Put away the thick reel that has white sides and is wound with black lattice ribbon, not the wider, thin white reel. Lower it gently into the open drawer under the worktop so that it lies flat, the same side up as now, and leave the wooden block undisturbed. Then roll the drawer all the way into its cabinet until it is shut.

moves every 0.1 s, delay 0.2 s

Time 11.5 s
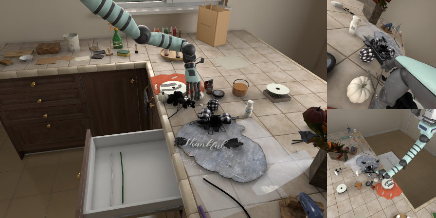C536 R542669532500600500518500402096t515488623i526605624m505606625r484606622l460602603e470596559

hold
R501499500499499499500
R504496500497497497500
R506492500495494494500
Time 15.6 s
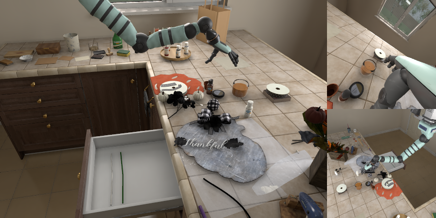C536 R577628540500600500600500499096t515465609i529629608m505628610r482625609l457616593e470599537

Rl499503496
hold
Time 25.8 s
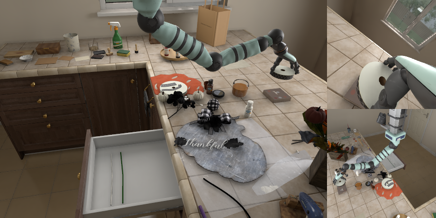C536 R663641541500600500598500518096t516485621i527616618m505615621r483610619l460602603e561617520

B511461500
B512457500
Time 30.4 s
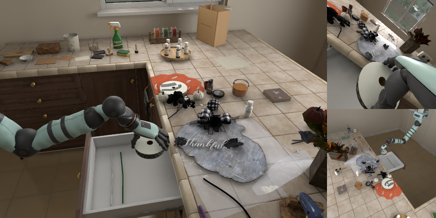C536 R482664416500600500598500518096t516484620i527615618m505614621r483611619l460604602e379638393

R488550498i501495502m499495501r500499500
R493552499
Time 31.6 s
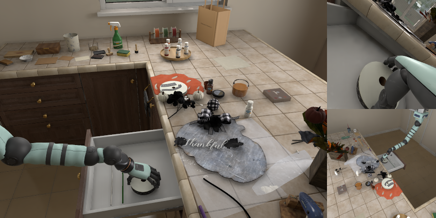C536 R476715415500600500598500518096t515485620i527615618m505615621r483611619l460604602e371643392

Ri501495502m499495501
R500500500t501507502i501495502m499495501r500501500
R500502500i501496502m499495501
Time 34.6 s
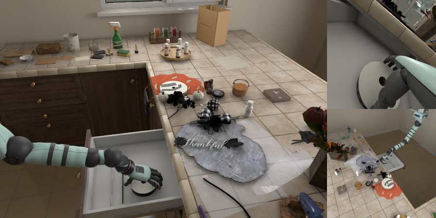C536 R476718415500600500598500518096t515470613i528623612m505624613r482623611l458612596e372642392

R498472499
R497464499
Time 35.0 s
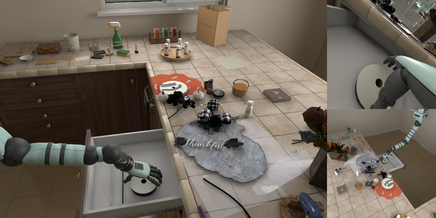C536 R476711415500600500598500518096t515470613i528623613m505624613r482623610l458612596e370644391

R473459495501500498500
R461468493501500498500
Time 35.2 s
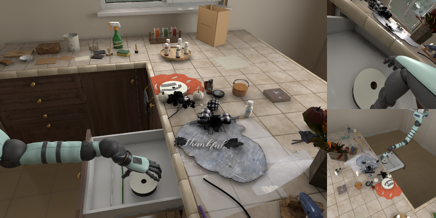C536 R474701415500600500598500518096t515470613i528623613m505624613r482623610l458612596e367645391

R452481490500500497500
R448490490500499497500
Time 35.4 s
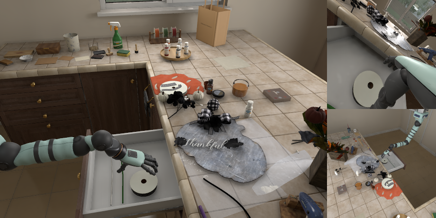C536 R467690413503600501598497518096t515470613i528623613m505624613r482623610l458612596e356650389

R446498490501499498500l499503497
R447500490501500499500
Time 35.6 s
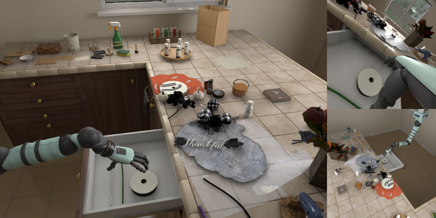C536 R459687412505600501598495518096t515470613i528623613m505624613r482623610l458612596e350652388

R446501490
R447501490500500500500l499503497
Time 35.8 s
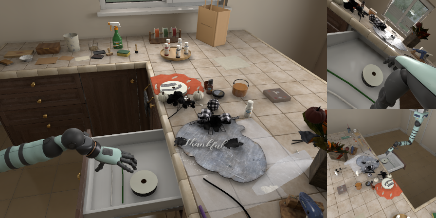C536 R444686409508600502598492519096t515470613i528623613m505624613r482623610l458612596e332656384

R447501489
R447501490
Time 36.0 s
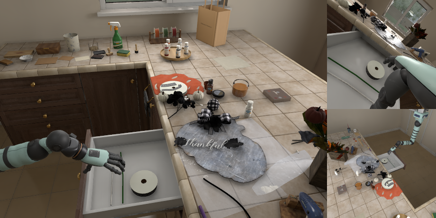C536 R432686407508600502598492518096t515470613i528623613m505624613r482623610l458613596e320656382

R447501490l499503497
R448501490
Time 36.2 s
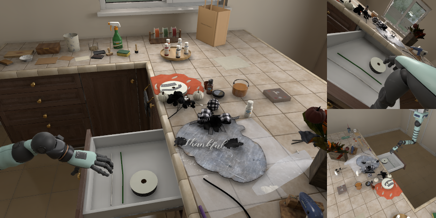C536 R424686405508600502598492518096t515470613i528623613m505624613r482623610l458613595e314656381

R448504490l499503497
R450508491l499503497
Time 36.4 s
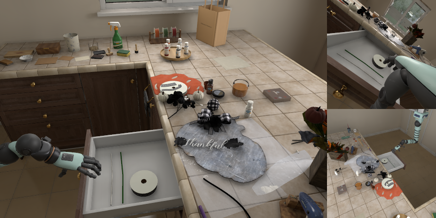C536 R412686403508600502598492518096t515470613i528623613m505624613r482623610l458613595e302654379

R458517492l499503497
R469526494l499503497
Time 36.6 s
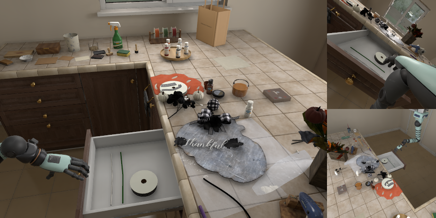C536 R398687400508600502598492518096t515470613i528623613m505624613r482623610l458614594e284647377

R483534497l499503497
R496538499
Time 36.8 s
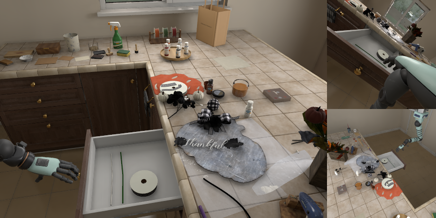C536 R389691399508600502598492519096t515470613i528623613m505624613r482623610l457615594e276643376

R509535502
R517527503
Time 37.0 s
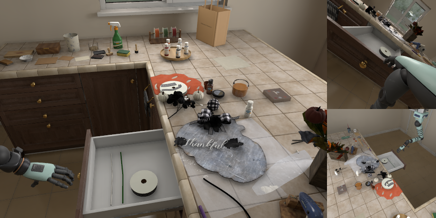C536 R386699398508600502598492518096t515470613i528623613m505624613r482623610l457616592e275643376

R522517504
R524509505
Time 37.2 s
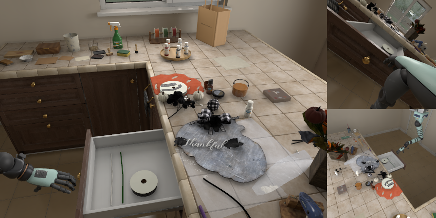C536 R389707399508600502598492519096t515470613i528623613m505624613r482623610l457617592e280645376

R533504506500500499500
R542502508500500498500
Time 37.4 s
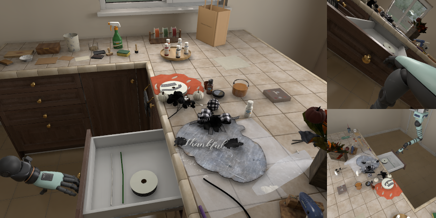C536 R393710400508600502598492518096t515470613i528623613m505621615r482623610l457617592e284647376

R549501510501500497500m500505498
R553502510501500496500
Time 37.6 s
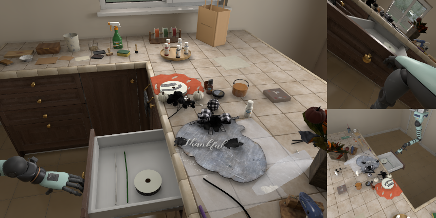C536 R398711400509600502598491518096t515470613i528623613m505621615r482623610l457617592e287649377

R555503511501500494500m500506498
R555503511501500494500m500506498
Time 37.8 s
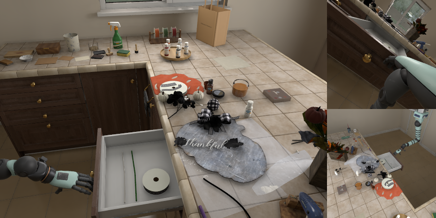C536 R411711403512599503598488518096t515470613i528623613m505621615r482623610l457617592e301653379

R555503510501500493500m500506498
R555503510502500492500m500506497
